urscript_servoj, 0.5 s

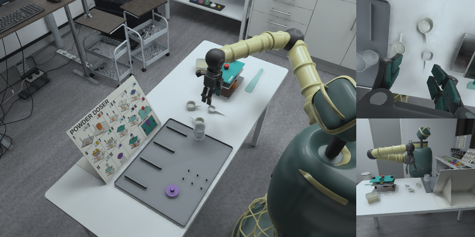R joints 112 51 88 118 -71 -97 72, 615 -179 153, 1 0 -100, -8 -100 0, 68. Torso joints 386. Base. Camera 160 798 1185, 37 -55 -75, -84 -55 -1
servoj([1.9582, 0.8937, 1.5309, 2.0536, -1.2399, -1.6870, 1.2543])
rq_move(100)
set_torso([0.386])
set_base([0.000, 0.000, 0.0000])

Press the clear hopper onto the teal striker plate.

servoj([1.9459, 0.6893, 1.5319, 2.0658, -1.2263, -1.6024, 1.4569])
set_base([0.000, 0.000, 0.0002])
